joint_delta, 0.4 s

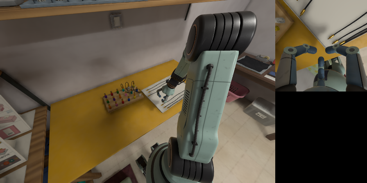R joints 46 20 121 30 39 90, 299 -250 113, 13 18 -98, -93 -31 -18, 26, tips 0 -21 133, 18 10 133, -18 10 132. Torso joints 266. Base. Head -34 49. Camera 38 166 713, 55 -37 -75, -56 -83 0

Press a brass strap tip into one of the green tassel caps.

R469608463401427772501t500499500i500500500m499501500 B500500500 E500500
